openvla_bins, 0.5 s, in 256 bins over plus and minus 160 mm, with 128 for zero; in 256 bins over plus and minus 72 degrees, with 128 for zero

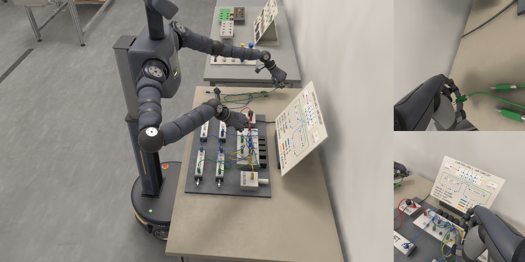R 181 -21 1542, 4 47 88, 100 -4 -3, 11, tips 17 28 106, 17 65 108, 6 43 74, -10 40 66, -21 39 60. L 522 -281 2123, 23 60 76, -70 -45 56, 2, tips 17 -34 106, 19 -57 108, 6 -45 62, -10 -43 56, -22 -42 51. Base. Camera 1250, -4 -75 -66

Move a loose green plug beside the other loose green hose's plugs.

128 128 128 128 128 128 30 128 128 128 128 128 128 128 128 128 128 128 128 128 128 128 128 131 130 128 129 128 0 128 128 128 128 128 128 128 128 128 128 128 128 128 128 128 128 128 128
